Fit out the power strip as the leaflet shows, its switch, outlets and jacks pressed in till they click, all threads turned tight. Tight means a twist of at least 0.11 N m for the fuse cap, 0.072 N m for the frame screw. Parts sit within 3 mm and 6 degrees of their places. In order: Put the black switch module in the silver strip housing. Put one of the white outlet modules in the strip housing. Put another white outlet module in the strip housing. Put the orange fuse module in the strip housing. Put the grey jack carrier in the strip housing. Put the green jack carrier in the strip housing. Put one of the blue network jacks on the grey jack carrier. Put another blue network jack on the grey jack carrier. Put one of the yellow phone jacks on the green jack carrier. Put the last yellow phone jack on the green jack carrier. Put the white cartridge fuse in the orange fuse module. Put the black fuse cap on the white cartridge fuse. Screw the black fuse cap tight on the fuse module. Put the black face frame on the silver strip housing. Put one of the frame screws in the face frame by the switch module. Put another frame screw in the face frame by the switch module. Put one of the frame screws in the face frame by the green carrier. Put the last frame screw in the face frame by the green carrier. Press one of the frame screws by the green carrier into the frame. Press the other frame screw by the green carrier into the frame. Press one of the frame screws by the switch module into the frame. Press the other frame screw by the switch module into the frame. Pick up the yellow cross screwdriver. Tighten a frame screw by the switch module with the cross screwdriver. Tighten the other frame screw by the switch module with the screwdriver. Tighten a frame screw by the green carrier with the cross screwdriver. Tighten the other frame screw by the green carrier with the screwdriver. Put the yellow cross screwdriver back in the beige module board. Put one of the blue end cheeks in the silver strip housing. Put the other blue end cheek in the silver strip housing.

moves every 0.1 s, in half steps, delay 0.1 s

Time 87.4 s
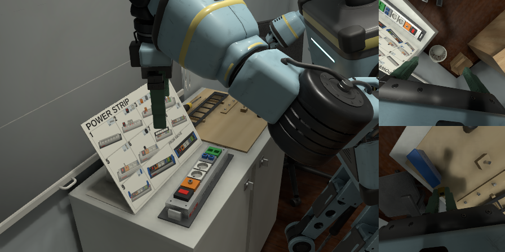C530 R574675617500600500413500451015e632574603 L486577396500600501500501400110e538555351

R475440450500514500500e514490494
R461476421498522499500e486500506
R452494406498524499500e466508515
R452500406500524500500e461512517
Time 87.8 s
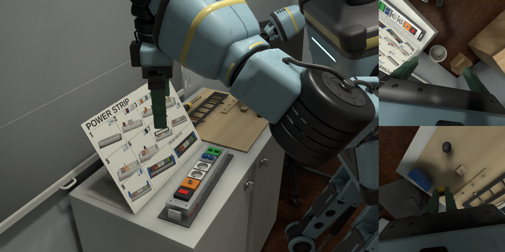C530 R568664604500600500408500461015e636572602 L486577396500600501500501400110e538555351

R453500404499524502500
R453500404499524502500
R453498404500522500500
R453500404500524500500
